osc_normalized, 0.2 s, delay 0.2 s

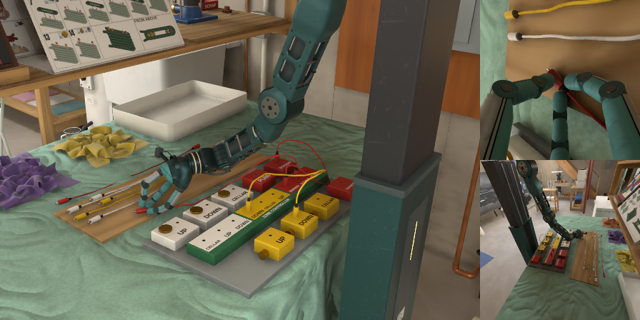R 484 165 820, 39 60 -70, -38 -59 -71, 15, tips 0 -16 153, 13 8 152, -13 8 152. Base. Camera -466 1075 1549, 53 -74 -42, -81 -59 2

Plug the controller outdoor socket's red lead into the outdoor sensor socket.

[0.000, 0.000, 0.000, 0.000, 0.000, 0.000, 1.00, 0.000, -0.021, 0.000, -0.059, -0.038, -0.040, 0.059, -0.034, -0.039, 0.000, 0.000, 0.000]
